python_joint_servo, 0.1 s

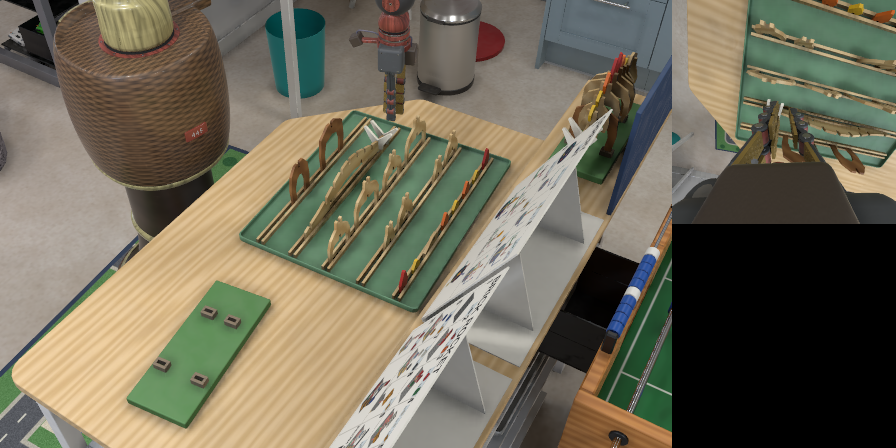R joints -31 26 31 86 0 36 -2, 536 306 148, 0 0 -100, 54 -84 0, 16. Torso joints 294. Base. Camera 1472 -710 1171, -53 47 -71, 69 72 -3
arm.servo_j([-0.544, 0.452, 0.549, 1.505, 0.004, 0.633, -0.027])
arm.gripper.move(0.016)
torso.move(0.294)
base.move(0.000, 0.000, 0.000)

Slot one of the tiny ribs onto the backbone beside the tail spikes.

arm.servo_j([-0.537, 0.472, 0.530, 1.472, 0.002, 0.668, -0.199])
arm.gripper.move(0.026)
